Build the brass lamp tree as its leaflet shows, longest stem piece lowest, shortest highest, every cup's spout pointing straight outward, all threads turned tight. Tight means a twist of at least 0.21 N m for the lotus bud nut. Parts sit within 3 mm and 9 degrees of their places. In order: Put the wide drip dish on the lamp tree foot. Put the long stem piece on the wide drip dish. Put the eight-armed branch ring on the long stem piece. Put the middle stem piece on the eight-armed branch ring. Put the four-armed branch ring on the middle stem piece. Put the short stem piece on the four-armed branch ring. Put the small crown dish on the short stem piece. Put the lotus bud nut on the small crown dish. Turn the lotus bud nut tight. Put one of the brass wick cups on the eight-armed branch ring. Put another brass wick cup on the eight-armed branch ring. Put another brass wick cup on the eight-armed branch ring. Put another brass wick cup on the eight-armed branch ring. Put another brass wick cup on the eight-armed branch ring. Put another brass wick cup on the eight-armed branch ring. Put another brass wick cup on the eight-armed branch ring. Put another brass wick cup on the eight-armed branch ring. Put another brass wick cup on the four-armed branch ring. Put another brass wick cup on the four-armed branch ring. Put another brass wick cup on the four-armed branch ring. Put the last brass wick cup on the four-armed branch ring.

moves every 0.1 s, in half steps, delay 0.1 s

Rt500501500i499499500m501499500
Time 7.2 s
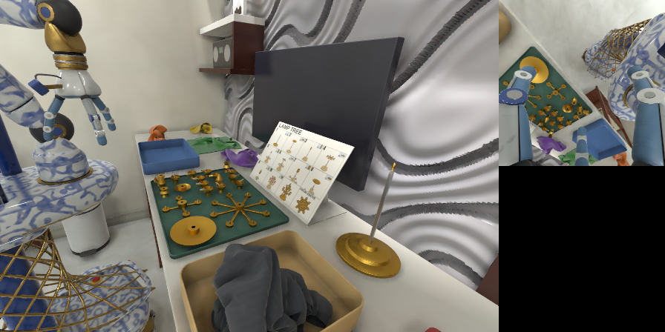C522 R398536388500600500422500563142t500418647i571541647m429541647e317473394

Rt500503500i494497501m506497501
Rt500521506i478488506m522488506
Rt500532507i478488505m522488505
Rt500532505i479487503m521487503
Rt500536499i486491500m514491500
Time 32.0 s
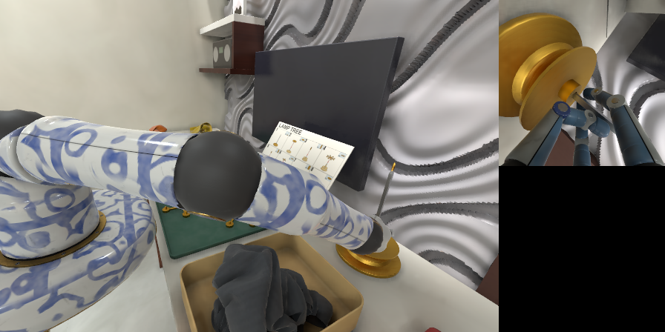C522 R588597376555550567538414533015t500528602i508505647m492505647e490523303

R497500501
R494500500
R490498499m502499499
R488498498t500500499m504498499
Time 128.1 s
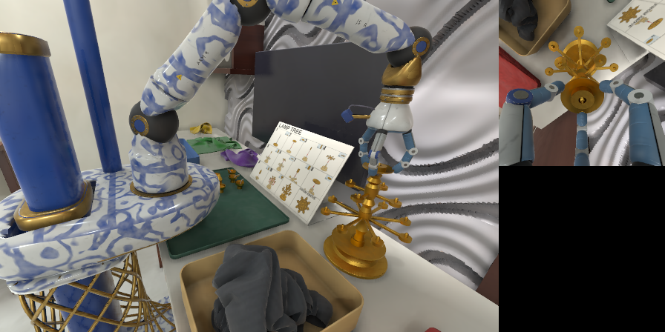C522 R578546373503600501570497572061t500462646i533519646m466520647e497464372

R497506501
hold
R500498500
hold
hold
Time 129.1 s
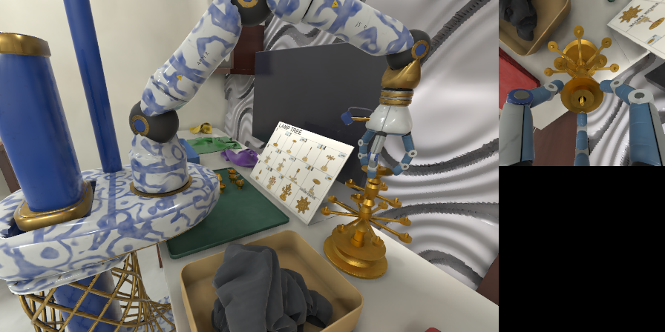C522 R578544373503600501570497572063t500461646i534520647m466520647e496464372

R482448518500502500500t500494500i505503500m494503500
R463468537500506500500i505503500
R442494556502508501500
R426518571502510501500
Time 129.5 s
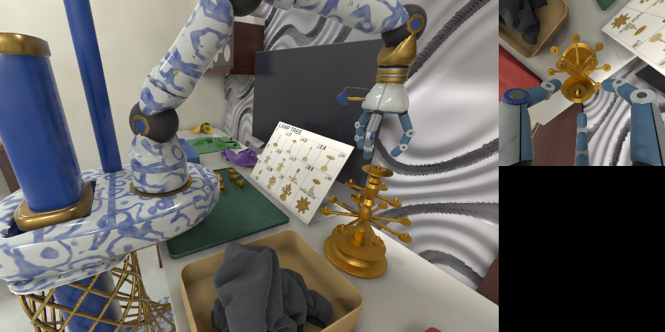C522 R571535379503600501572497570074t500455646i538522647m461523647e488457376

R415534580499512502500m500500499
R412544583499514502500
R413548581501514503500
R414548579501514503500
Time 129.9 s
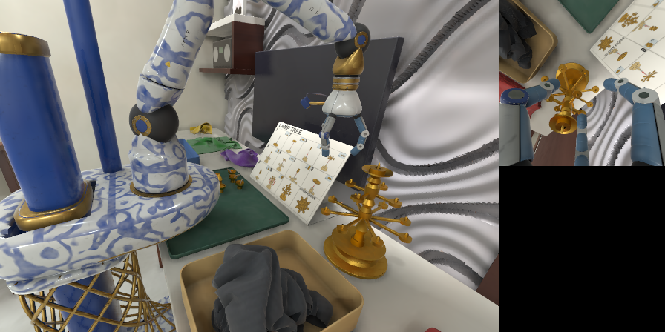C522 R553544397504600500578497562075t500455646i539523646m460523646e476450383

R415550580501514503500
R415550580501514503500
R414550577501514503500
R414550577502514501500
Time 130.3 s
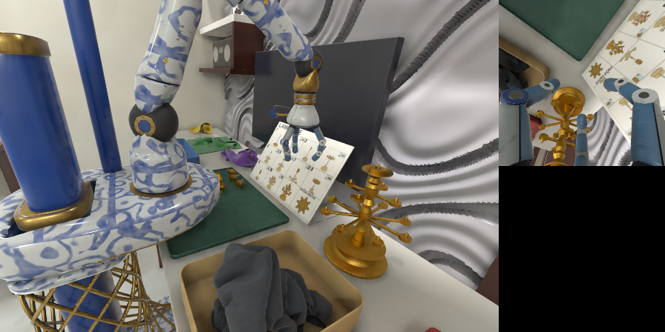C522 R534555414503600500585498553075t500455646i539523646m460523646e469447389

R414552579501514503500e494500519
R413552581501514503500e504504523
R415552580501516503500
R415550580502514501500
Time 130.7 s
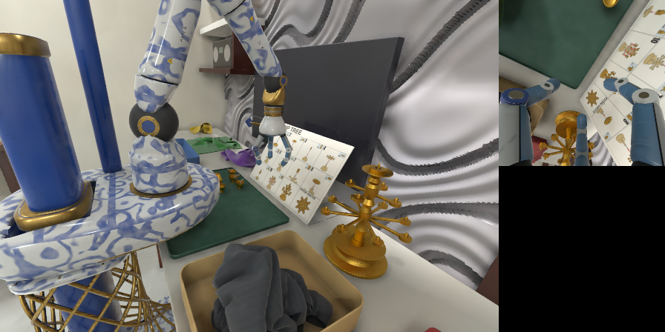C522 R514567431502600499590498543075t500455646i539523646m460523646e469448395

R414550579502514501500
R414552577503514503500
R415552580503514503500
R415552580502516501500
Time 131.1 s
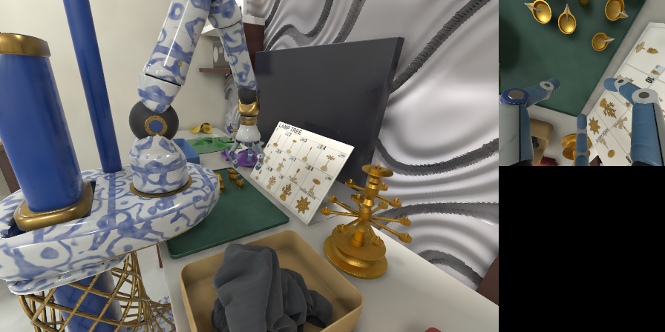C522 R495579448501600499594499533075t500455646i539523646m460523646e472451408

R415552580502514501500
R420548573502512501500
R428544566502512501500
R447532550502510501500
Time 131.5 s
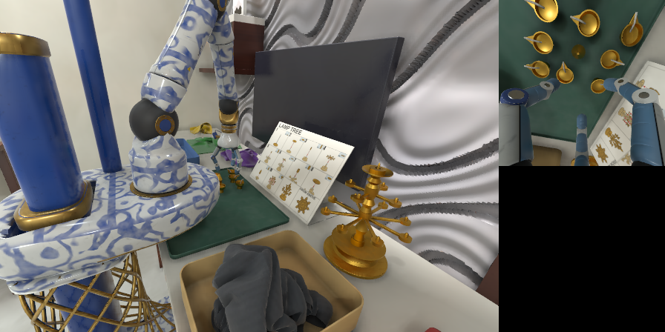C522 R477590465501600499597499523075t500455646i539523646m460523646e469458427

R467520532502506501500
R485508515
R496502505
hold
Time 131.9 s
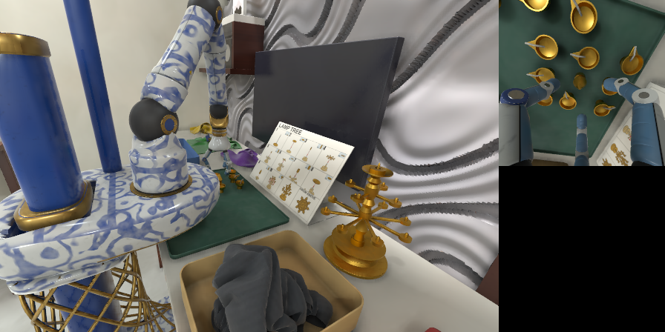C522 R470594471501600499598499519075t500455646i539523646m460523646e467460431

hold
hold
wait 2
Rt500505500i495497500m505497500
Rt500511500i490494500m510494500
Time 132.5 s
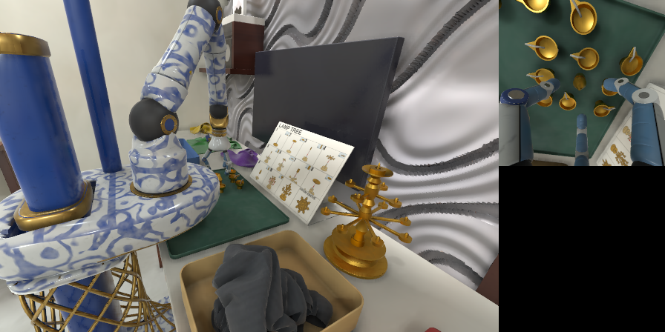C522 R470594471501600500598499519074t500455646i539522647m461523646e467460431

Rt500512500i490494500m510494500
Rt500511500i490494500m510494500
Rt500508500m507496500
Rt500508498i489494497m511494497
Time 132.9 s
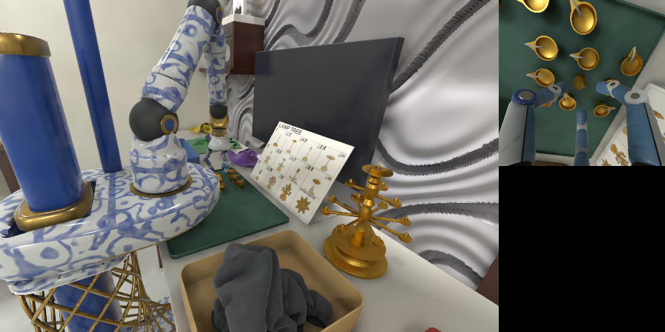C522 R470594471501600500598499519046t500470646i527516647m473516646e467460431

Rt500501500i499499500m501499500
Rt500501500i498499500m502499500
Rt500513496i484491493m516491493
Rt500500501i499500501m500500501
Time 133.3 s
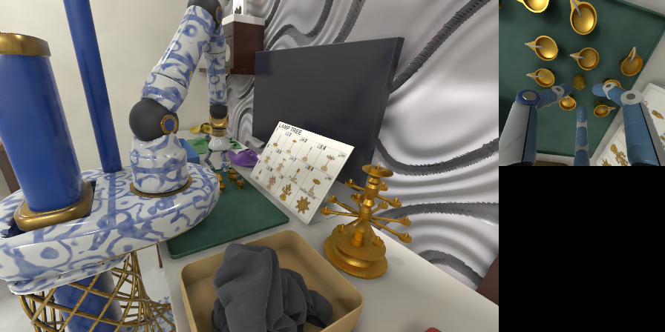C522 R470594471501600500598499519031t500476645i520512645m480512645e467460431

Rt500504499i494496498m506496498
Rt500494503i508504504m493504504
R498504499i505503502m495503502
R496512498
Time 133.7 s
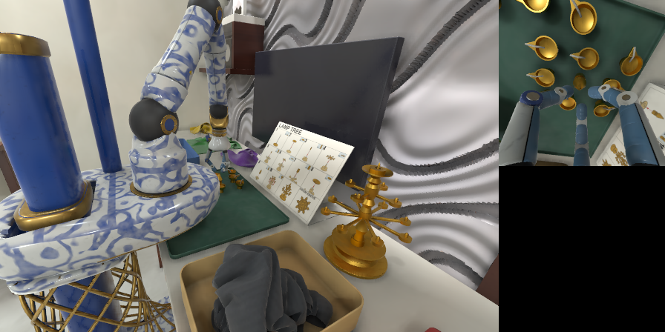C522 R470594471501600500598499519032t500475646i520512646m480512646e467460431

R496524498
R497538501
R497544501
R498542499
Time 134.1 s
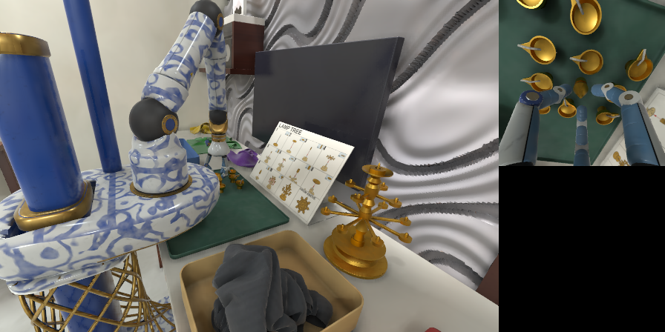C522 R469602471500600500598500519036t500474647i522513647m478513646e467465437

R499532497
R501520498
R500508500
R500502500
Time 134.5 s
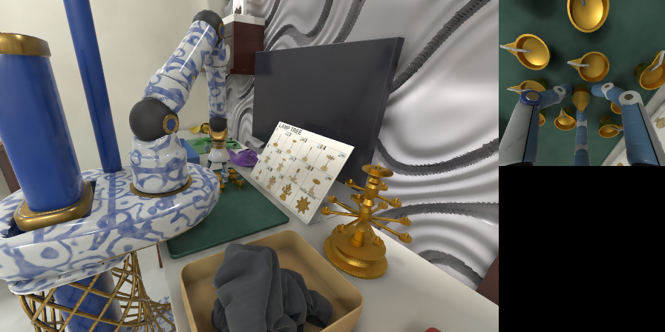C522 R469607471500600500598500519036t500474647i522513647m478513646e467469441

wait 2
Rt500504500i498499500m502499500
Rt500509500i493496500m507496500
Rt500512500i490494500m510494500
Rt500506500i491495500m509495500
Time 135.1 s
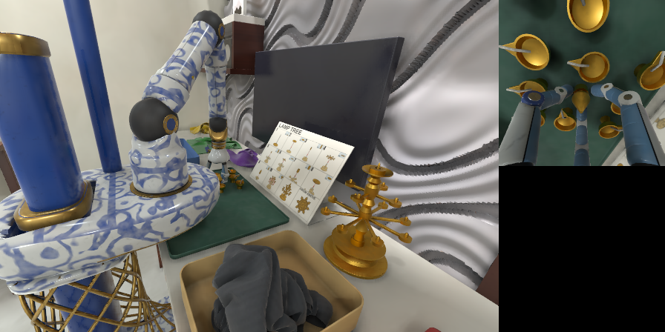C522 R469607471501600500598499519027t500480647i519511647m481511647e467469441

Rt500500499i495497500m505497500
Rt500506497i493496496m506496496
Rt500513494i487492491m513492491
Rt500518492i481490488m519490488
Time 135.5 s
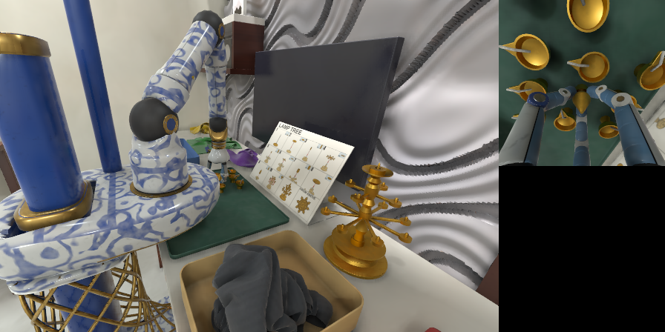C522 R469607471501600500598499519018t500483647i515508647m485508647e467469441

Rt500516492i482490489m518490489
hold
Rt500514493i483489489
hold
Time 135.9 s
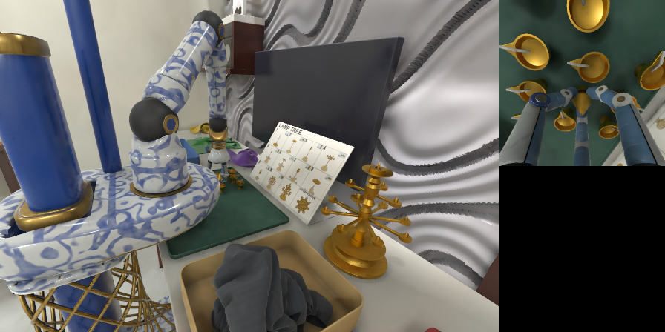C522 R469607471501600500598500519016t500485646i514508646m485509646e467469441

hold
R500484500
R503466497500498500500
R515446485500490500500e517464448
R531432472500480500500
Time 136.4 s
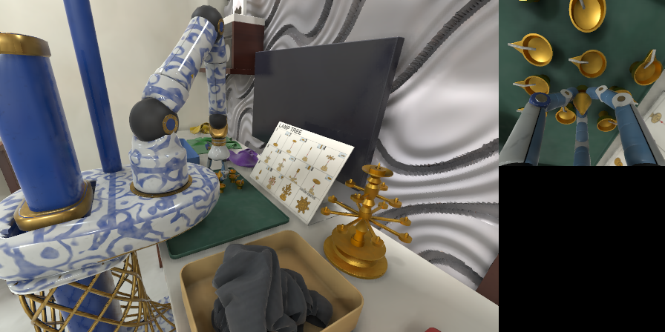C522 R470600469501600500597499523016t500485646i514508646m485509646e468464435

R553428455500468500500
R571432438499458502500
R581438429499452502500
R584442426500448500500
